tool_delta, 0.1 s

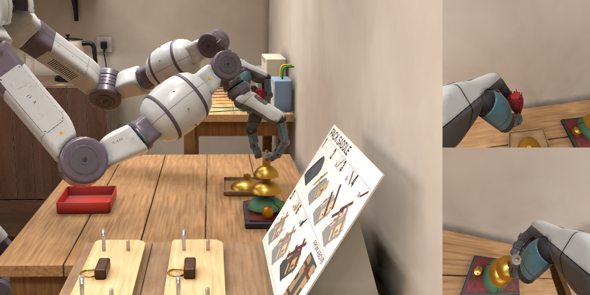R 122 407 1777, 0 100 2, 94 1 -35, 22, tips 21 35 153, 34 78 155, 9 77 154. L 114 336 2084, 9 91 -39, -98 1 -21, 0, tips 21 -44 153, 24 -74 154, 9 -56 78. Base. Camera 590, 0 22 98, 100 0 0

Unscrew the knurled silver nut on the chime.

R501500498499498537498t500501500i500498500m500501500 L500500500500500500499t503480493i503520492m500500500 B500500500
